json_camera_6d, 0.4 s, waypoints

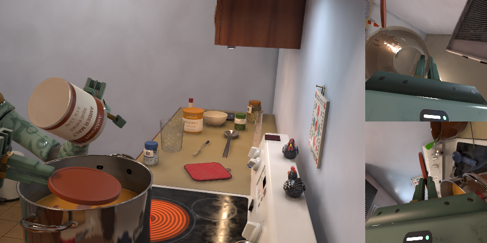R -236 93 656, 96 28 9, -29 92 26, 9. L -215 -61 860, 16 -15 -98, 27 -94 18, 8. Base. Camera 635, 4 -96 -27
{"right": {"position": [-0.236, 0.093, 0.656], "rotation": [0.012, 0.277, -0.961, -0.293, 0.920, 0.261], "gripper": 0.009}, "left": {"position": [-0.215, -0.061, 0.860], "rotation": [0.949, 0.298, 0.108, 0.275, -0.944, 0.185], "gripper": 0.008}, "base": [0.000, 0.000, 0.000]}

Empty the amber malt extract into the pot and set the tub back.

{"right": {"position": [-0.236, 0.093, 0.656], "rotation": [0.012, 0.277, -0.961, -0.294, 0.919, 0.262], "gripper": 0.000}, "left": {"position": [-0.213, -0.065, 0.867], "rotation": [0.933, 0.346, 0.097, 0.311, -0.914, 0.260], "gripper": 0.000}, "base": [0.000, 0.000, 0.000]}
